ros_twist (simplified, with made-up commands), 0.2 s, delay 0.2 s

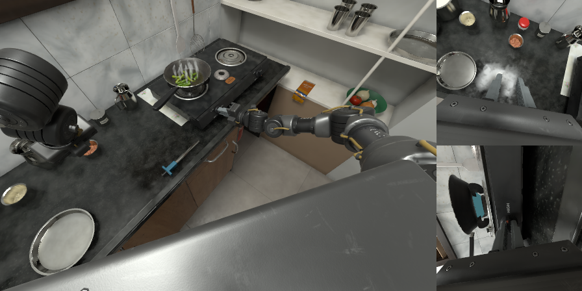R 670 -204 64, 78 52 -33, -18 -32 -93, 9. L 464 277 276, 38 33 -86, 65 -76 0, 31. Base. Head -17 58. Camera 117 -21 681, 51 -15 -85, -29 -96 0

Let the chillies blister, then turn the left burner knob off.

right_twist: {linear: {x: 0.000, y: 0.000, z: 0.000}, angular: {x: 0.00, y: 0.00, z: 0.00}}
right_gripper: {position: 0.007}
left_twist: {linear: {x: 0.000, y: 0.000, z: 0.000}, angular: {x: 0.00, y: 0.00, z: 0.00}}
left_gripper: {position: 0.031}
cmd_vel: {linear: {x: 0.000, y: 0.000}, angular: {z: 0.00}}
head: {pan: 0.00, tilt: 0.00}
